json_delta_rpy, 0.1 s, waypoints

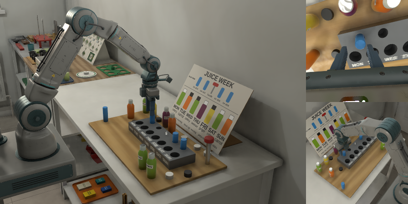R 567 19 950, 1 0 -100, -16 -99 -1, 42. Base. Camera -107 -1207 1576, 45 80 -38, 87 -49 1

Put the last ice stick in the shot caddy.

{"arm": {"position": {"x": -37.9, "y": 47.8, "z": 24.9}, "rotation": {"roll": -0.4, "pitch": -0.2, "yaw": -0.5}}}
